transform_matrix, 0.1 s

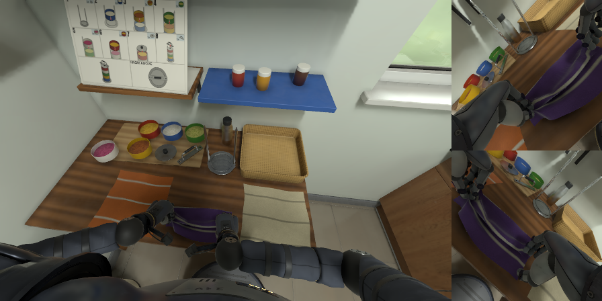R 290 47 42, -2 -1 -100, 98 21 -2, 37, tips 15 21 124, 21 72 125, 4 73 125, -13 73 122, -28 75 109. L 310 258 37, 0 1 -100, -98 18 0, 0, tips 15 -37 125, 22 -50 126, 4 -49 125, -12 -47 122, -27 -49 109. Base. Head 8 52. Camera 125 11 751, 61 9 -79, 14 -99 0
right matrix: -0.215 0.977 -0.019 0.290 0.977 0.214 -0.008 0.047 -0.003 -0.021 -1.000 0.042; gripper: 0.037; thumb: 0.015 0.021 0.124; index: 0.021 0.072 0.125; middle: 0.004 0.073 0.125; ring: -0.013 0.073 0.122; little: -0.028 0.075 0.109
left matrix: -0.181 -0.983 0.001 0.310 -0.983 0.181 0.005 0.258 -0.005 0.000 -1.000 0.037; gripper: 0.000; thumb: 0.015 -0.037 0.125; index: 0.022 -0.050 0.126; middle: 0.004 -0.049 0.125; ring: -0.012 -0.047 0.122; little: -0.027 -0.049 0.109
base: 0.000 0.000 0.000
head: 0.140 0.908

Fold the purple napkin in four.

right matrix: -0.303 0.953 -0.019 0.289 0.953 0.303 -0.009 0.049 -0.003 -0.020 -1.000 0.042; gripper: 0.039; thumb: 0.015 0.020 0.124; index: 0.021 0.073 0.125; ring: -0.013 0.074 0.122; little: -0.028 0.076 0.109
left thumb: 0.016 -0.056 0.119; index: 0.020 -0.041 0.122; middle: 0.004 -0.045 0.123; little: -0.028 -0.050 0.109
head: 0.142 0.908
